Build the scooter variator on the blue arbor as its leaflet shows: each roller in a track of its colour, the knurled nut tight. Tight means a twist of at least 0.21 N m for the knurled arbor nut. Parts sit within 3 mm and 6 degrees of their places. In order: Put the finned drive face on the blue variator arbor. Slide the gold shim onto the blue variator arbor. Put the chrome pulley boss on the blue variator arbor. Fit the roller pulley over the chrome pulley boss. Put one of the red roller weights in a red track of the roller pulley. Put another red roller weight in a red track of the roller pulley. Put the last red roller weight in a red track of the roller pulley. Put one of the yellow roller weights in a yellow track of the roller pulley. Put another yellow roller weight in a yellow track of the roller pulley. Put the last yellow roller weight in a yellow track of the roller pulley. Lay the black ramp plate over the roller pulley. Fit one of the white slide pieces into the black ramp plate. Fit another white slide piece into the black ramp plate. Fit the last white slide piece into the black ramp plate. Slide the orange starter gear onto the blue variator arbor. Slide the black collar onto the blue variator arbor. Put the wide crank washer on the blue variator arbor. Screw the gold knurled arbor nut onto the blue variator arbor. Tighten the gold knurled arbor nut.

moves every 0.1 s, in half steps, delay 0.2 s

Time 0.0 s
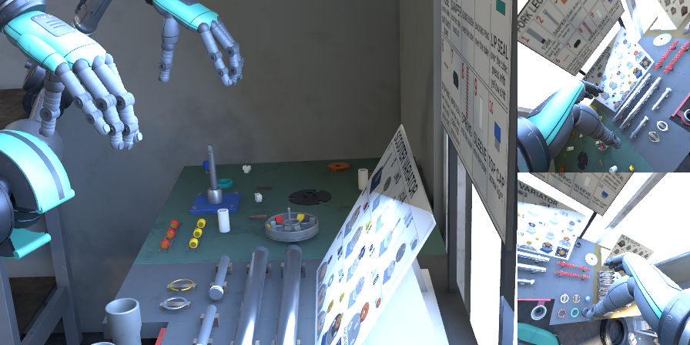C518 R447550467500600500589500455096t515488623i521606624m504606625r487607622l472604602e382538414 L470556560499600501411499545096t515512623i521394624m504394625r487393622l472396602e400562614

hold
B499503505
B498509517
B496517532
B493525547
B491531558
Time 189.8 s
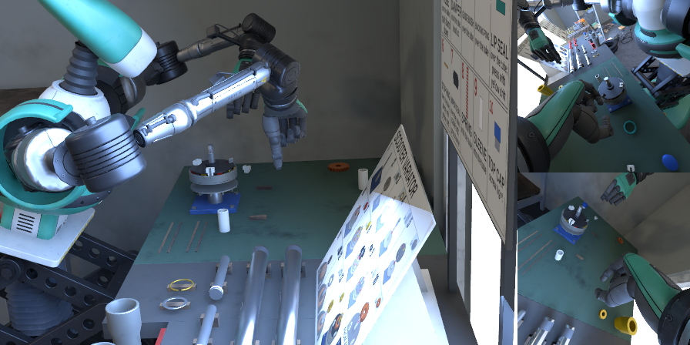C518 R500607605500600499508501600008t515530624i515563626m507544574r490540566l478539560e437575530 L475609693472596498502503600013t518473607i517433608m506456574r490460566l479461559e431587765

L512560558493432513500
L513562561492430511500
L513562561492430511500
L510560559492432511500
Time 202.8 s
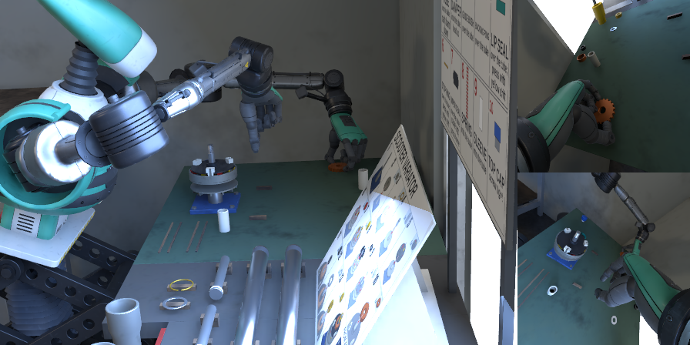C518 R489607633500600499508501600008t515530624i515563626m507544574r490540566l478539560e445570539 L535651711478597490457500590029t516483607i516422608m507457574r490460565l479461559e456598748

Lt501479493i503521491m500500497r500500497
Lm500500497l500499498
Lm500500497r500500497l501499498
L500506500
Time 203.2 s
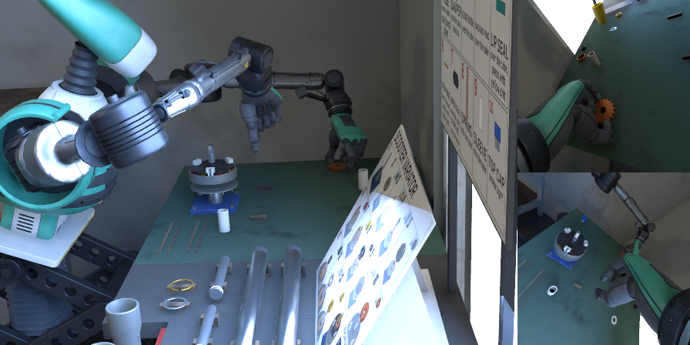C518 R489607633500600499508501600008t515530624i515563626m507544574r490540566l478539560e445570539 L535651711478597490457500590027t516482607i516423608m507457570r491460561l479461555e456598748

Lt501480493m500500497r499499497l500499498
hold
L500502500m500500497l500499498
L498490499
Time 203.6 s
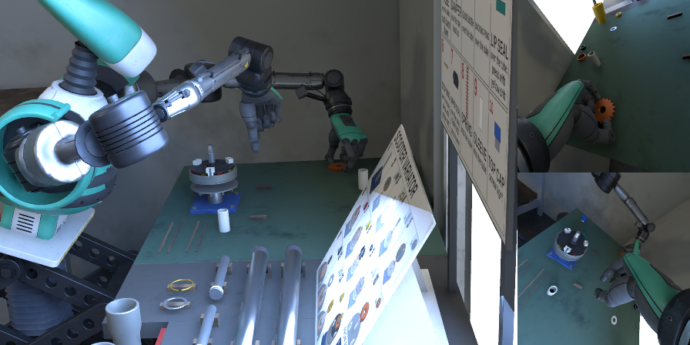C518 R489607633500600499508501600008t515530624i515563626m507544574r490540566l478539560e445570539 L535651712479597490457500590027t517481607i516422608m507457567r490460558l479459553e456598748

L498476499500502500500t500480493m500499498r500499499l500499499e500484500
L500460500500512500500
L498454499500522500500
L498460496500534500500m500499500r500498499
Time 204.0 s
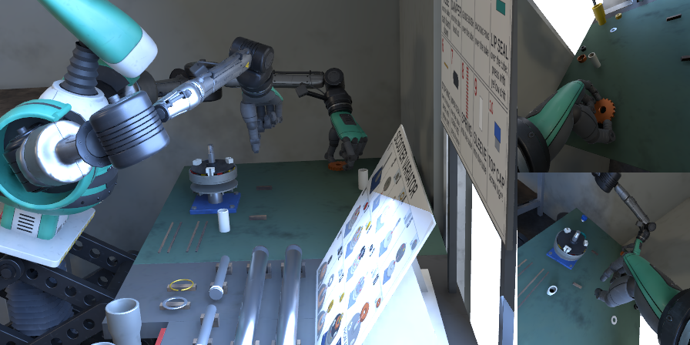C518 R489607633500600499508501600008t515530624i515563626m507544574r490540566l478539560e445570539 L535649712478597490457500590027t517481607i516422608m507456564r490459557l478458551e456597748

L496464495500542500500
L483462490502544501500
L464458482502544501500
L443456474500540500500
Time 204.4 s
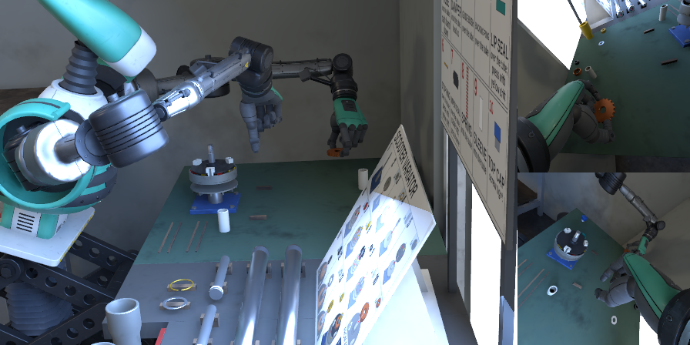C518 R489607633500600499508501600008t515530624i515563626m507544574r490540566l478539560e445569539 L535640711477597495480500598028t517481608i516422608m507455563r490457556l478458551e462594741

L429454469500534500500e470482538
L423454467502528501500e466482540
L422454464500524503500e467486535
L421454463499522502500e469488532
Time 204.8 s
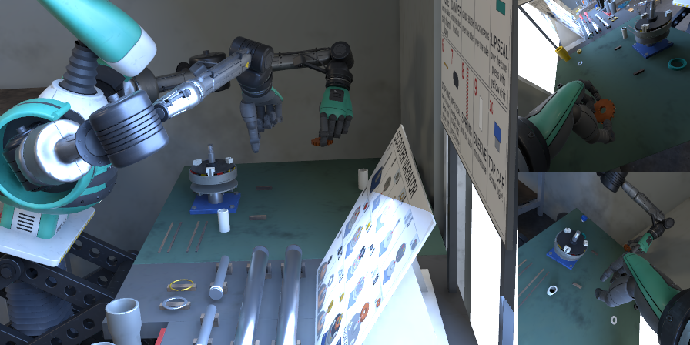C518 R489607633500600499508501600008t515530624i515563626m507544574r490540566l478539560e445569539 L524631706477597502509500600028t517481608i516422608m507455563r490457556l478458551e460590744

L420456464499520502500e472490529
L421454466499518502500e473490525
L421454466499518502500e480490518
L422452464499518502500e478488516
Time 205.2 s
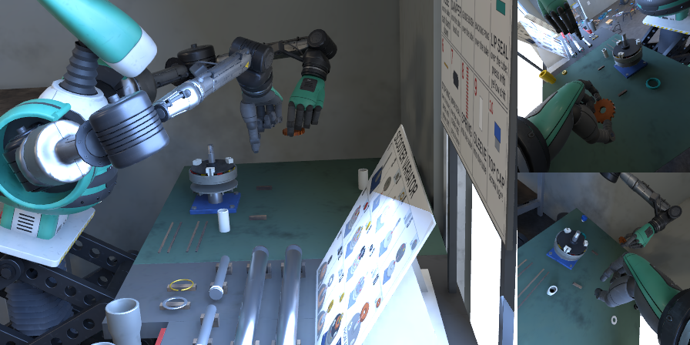C518 R489607633500600499508501600008t515530624i515563626m507544574r490540566l478539560e445570539 L507622699478597507526499596028t517481608i516422608m507455563r490457556l478458551e453588751

L424452465500516503500
L430444464500516503500
L435442461499518502500
L449454444499516502500t499480492i504522491
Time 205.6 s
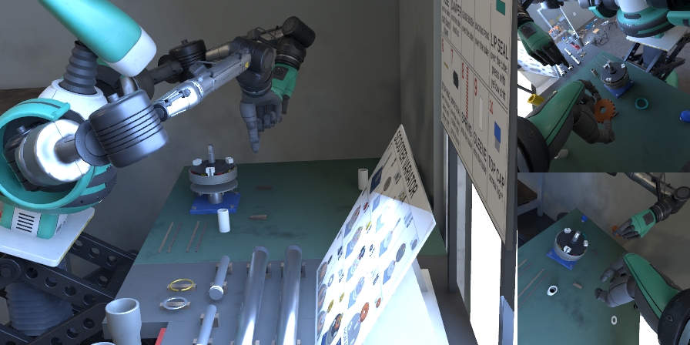C518 R489607633500600499508501600008t515530624i515563626m507544574r490540566l478539560e445569539 L491612691479597510539499592028t517481608i516422608m507455563r490457556l478458551e449585754

L463470424499514502500
L466486414499512502500e532480466
L459498416500510500500
L443506432500508500500
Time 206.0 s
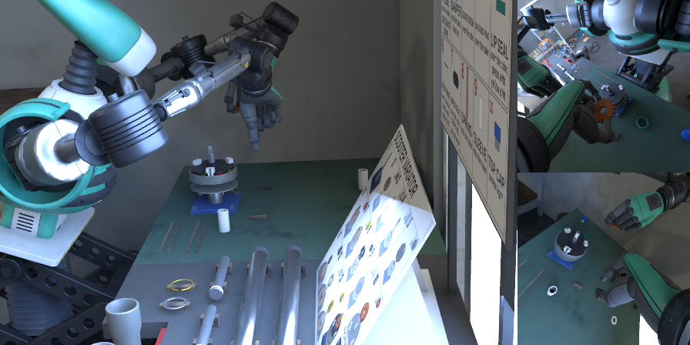C518 R489607633500600499508501600008t515530624i515563626m507544574r490540566l478539560e445569539 L480602680480597512550500586027t517481608i516422608m507455563r490457556l478458551e453582751

L433514449500506500500
L445530473499506502500
L464544492499504502500
L483540500
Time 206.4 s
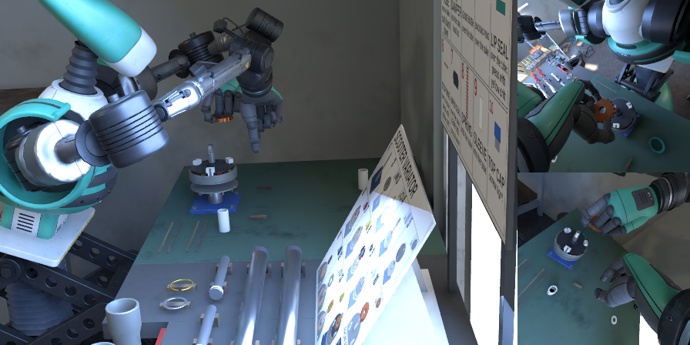C518 R489607633500600499508501600008t515530624i515563626m507544574r490540566l478539560e445569539 L469603664481597514556499583027t517481608i516422608m507455563r490457556l478458551e457580746

L494524501
L497510500498502499500
hold
L500500500500500500500
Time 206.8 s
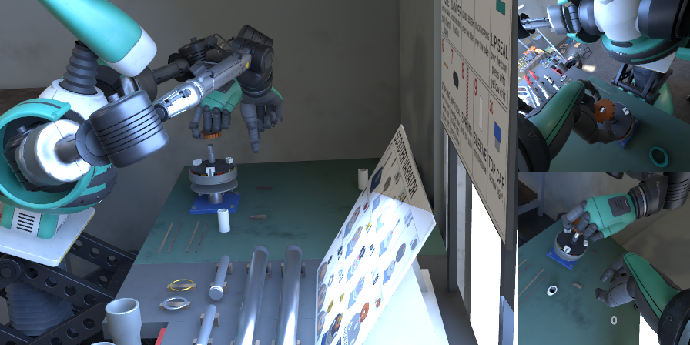C518 R489607633500600499508501600008t515530624i515563626m507544574r490540566l478539560e445569539 L464611663481597514558499582027t517481608i516422608m507455563r490457556l478458551e456583747

hold
hold
hold
L499506502500494500500
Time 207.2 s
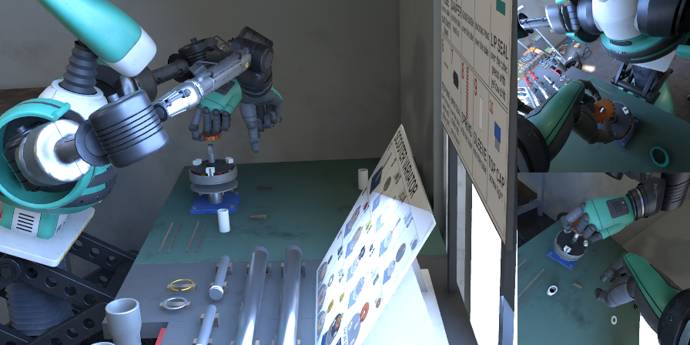C518 R489607633500600499508501600008t515530624i515563626m507544574r490540566l478539560e445569539 L464611663481597514558500581027t517481608i516422608m507455563r490457556l478458551e456584748

L499514502502490501500e489498512
L499518504502490501500
L500516503502492501500
L500514500
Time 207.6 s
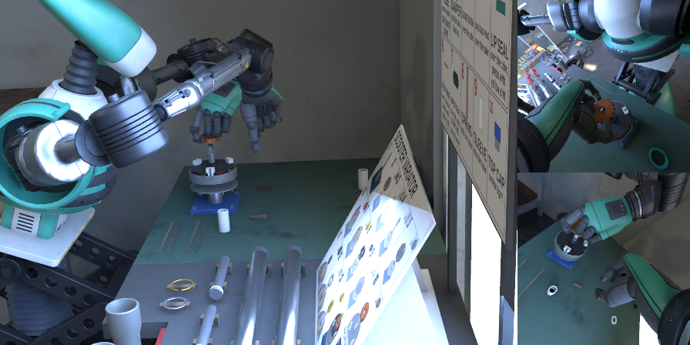C518 R489607633500600499508501600008t515530624i515563626m507544574r490540566l478539560e445569539 L464613664480597514555499583027t517481608i516422608m507455563r490457556l478458551e455584749

L500512500
hold
hold
hold
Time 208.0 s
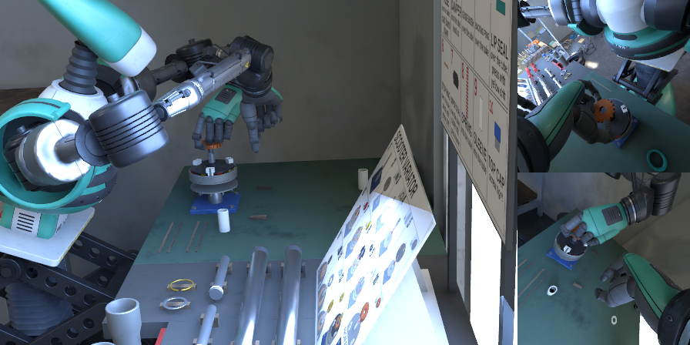C518 R489607633500600499508501600008t515530624i515563626m507544574r490540566l478539560e445569539 L464616664479597514552499585027t517481608i516422608m507455563r490457556l478458551e454585750

L498514499
L500528500
L500532500
L500526500
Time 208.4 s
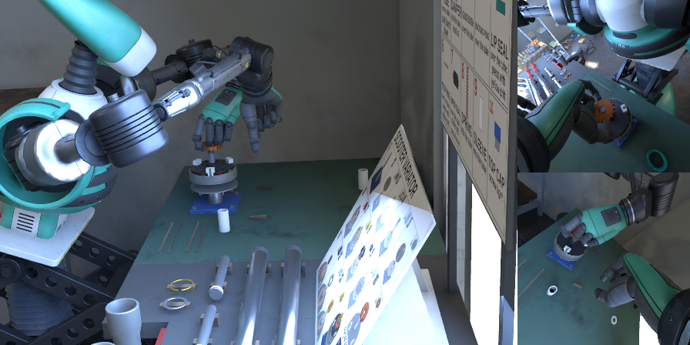C518 R489607633500600499508501600008t515530624i515563626m507544574r490540566l478539560e445569539 L464618664479597514552499585027t517481608i516422608m507455563r490457556l478458551e454585750

L499518502
L500512500
hold
hold
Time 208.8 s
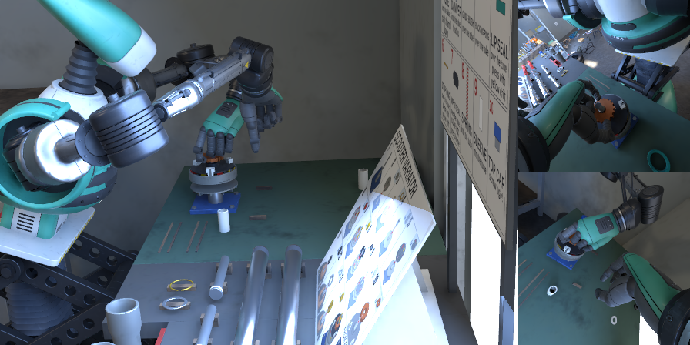C518 R489607633500600499508501600008t515530624i515563626m507544574r490540566l478539560e445569539 L464624664479597514552499585027t516481607i516422608m507455563r490457556l478458551e454588750

hold
R506500485 Lt499490497i502512497
R512500467 Lt501500500i500501500
R515500454 Lt500501500i500499502
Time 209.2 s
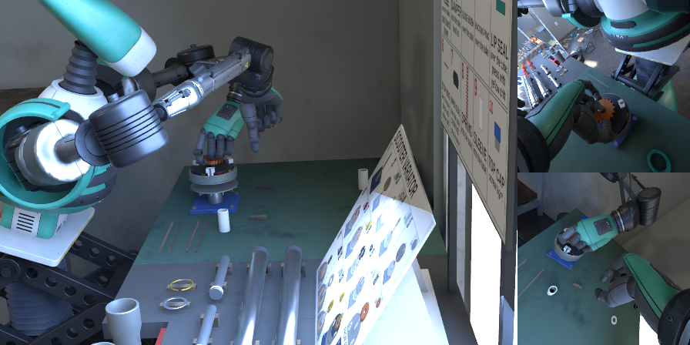C518 R489607633500600499508501600008t515530624i515563626m507544574r490540566l478539560e445569539 L464625664479597514552499585027t516481607i516422608m507455563r490457556l478458551e454588750

R517498453 Lt499501500
R513498465 Lt499500500
R508500479 L500496500i500501500
R504500488 L504476498
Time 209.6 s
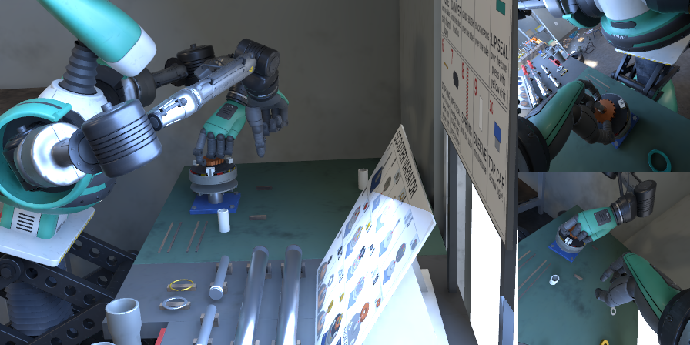C518 R492607624500600500508500600008t515530624i515563626m507544574r490540566l478539560e442572535 L464625664479597514552499585030t516482608i516420610m507455563r490457556l478458551e454588750

L512456494500498500500t501497499i499500500m500502511r500503511l501503509
L540452489498486499500t501496498i500503499r500503510e509476487
L570460484500470497500t501489497i501512497m500500506r500501505l500502505
L600488483502454497500t501497500i501504498m500499503r500500502l500500502
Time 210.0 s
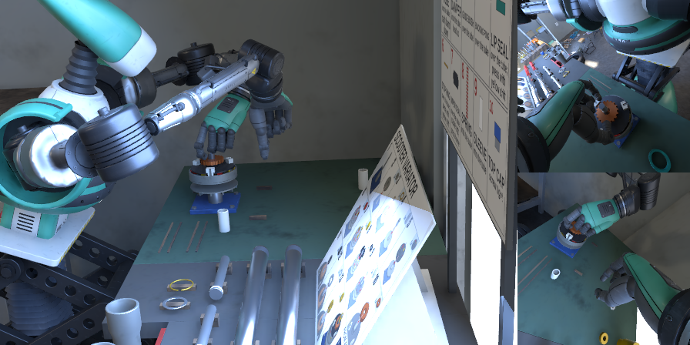C518 R494607621500600499508501600008t515530624i515563626m507544574r490540566l478539560e442573534 L465620663479597514552499586028t516482607i516420610m507456566r490458558l479459553e455586749

L619516485501444496500i500501499e512500487
L627530485501438496500t500505501i501503499e512500487
Re499494502 L627532485502436494500t500496498i502512496m500500498r500500499l500500498e514500483
L627532485500436493500t499500500i500502500m499500500r500500501l500501500e518502478
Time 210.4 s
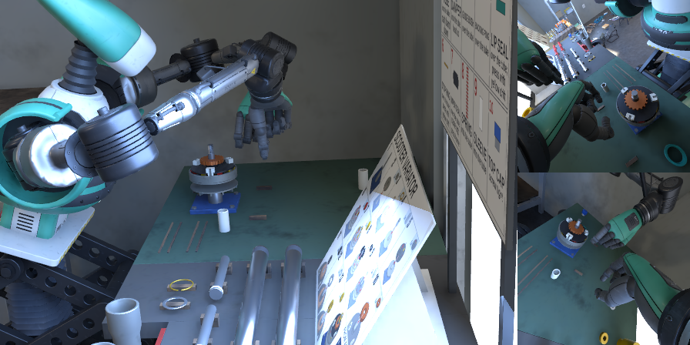C518 R494607621500600499508501600008t515530624i515563626m507544574r490540566l478539560e442573534 L485617659477597508523498597019t517476606i517426608m507456574r490460565l479461559e458584746

L627530485500436493500i499497501r500500501l500500501e519500474
L627532485501436491500t500502501m500500501r500500501l500500501e524500466
L627534485501436491500e526498460
L628532483500434493500e525496454
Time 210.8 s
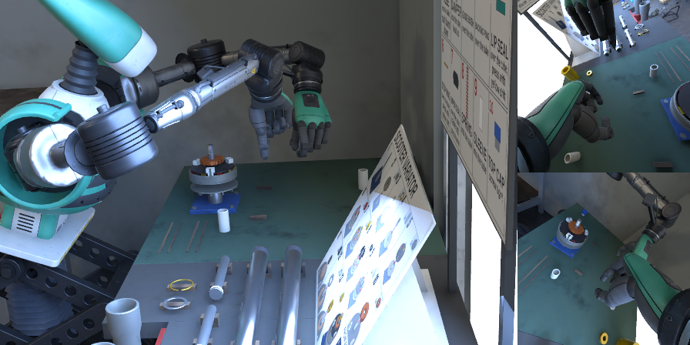C518 R494607621500600499508501600008t515530624i515563626m507544574r490540566l478539560e441572534 L513623656478598498475496597017t516476606i517431607m506456574r490460566l478461560e462584740

L628530483501434491500e529494442
L625532484501436491500e533498430
L622530484501438491500e534502418
L609526485500444493500e526504415
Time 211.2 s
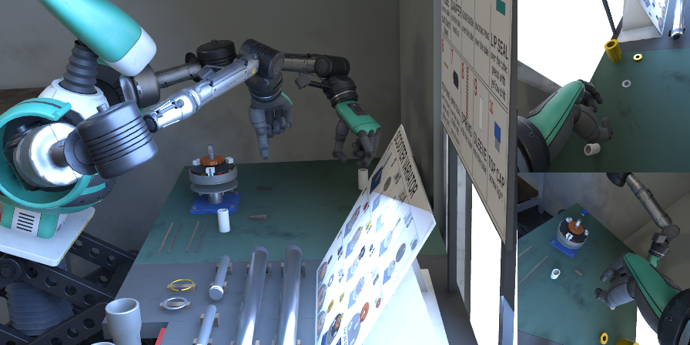C518 R494607621500600499508501600008t515530624i515563626m507544574r490540566l478539560e441572534 L541631652485598491433497574019t517477606i517429608m506456574r490460566l478461560e469583729

L590522488500454493500
L561514490502468494500
L536510494501480496500
L518506498501490496500
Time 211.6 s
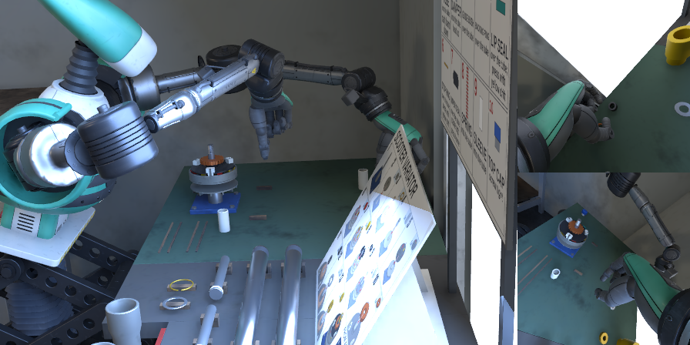C518 R494607621500600499508501600008t515530624i515563626m507544574r490540566l478539560e441572534 L565636649492599487409498542019t517477606i517429608m506456574r490460566l478461560e475584711

hold
hold
hold
hold
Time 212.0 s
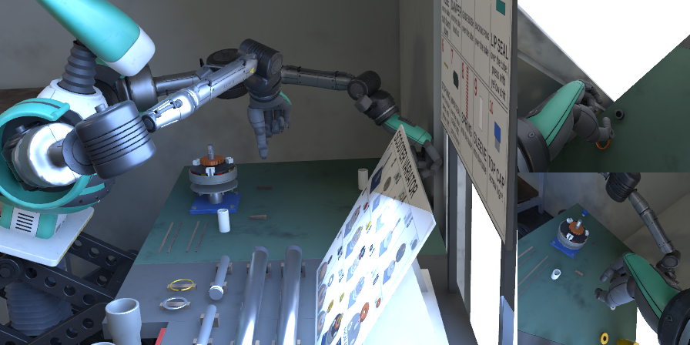C518 R493606621500600499508501600008t515530624i515563626m507544574r490540566l478539560e441572534 L569638648497599487406501533019t517477606i517429608m506456574r490460566l478461560e475585706

hold
hold
R504500501
hold
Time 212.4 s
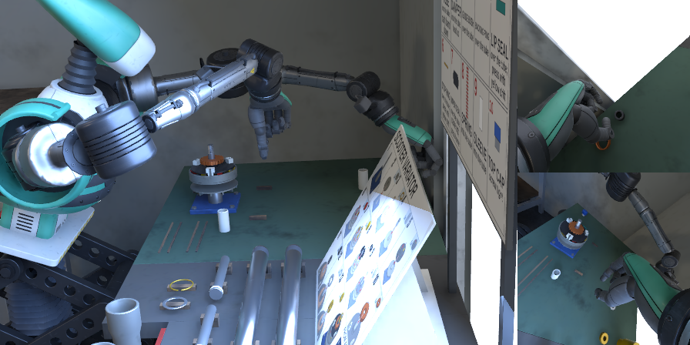C518 R493607621500600499508501600008t515530624i515563626m507544574r490540566l478539560e441572534 L570638648498599487405502533019t517477606i517429608m506456574r490460566l478461560e475585706

hold
R503502500
Lr499500499
hold
L501512498
L496530492
